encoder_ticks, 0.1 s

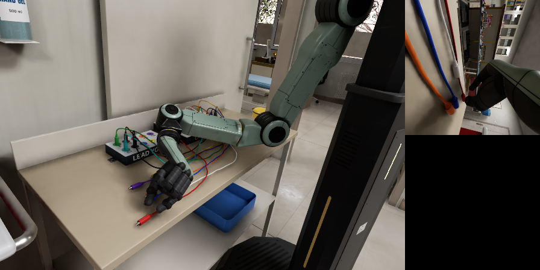R joints -69 15 87 67 -92 -141, 61 565 35, -35 74 -57, -93 -36 10, 8, tips 20 37 149, 21 76 150, 8 52 90, -13 48 79. Torso joints 608. Base. Camera -378 748 424, 76 -51 -40, -52 -85 9
1264,2215,3034,2809,1006,445,8,20,37,149,21,76,150,8,52,90,-13,48,79,608,0,0,2048

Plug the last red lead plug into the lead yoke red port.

1264,2215,3035,2807,1007,448,8,20,37,149,21,76,150,8,52,90,-13,48,79,608,0,0,2048
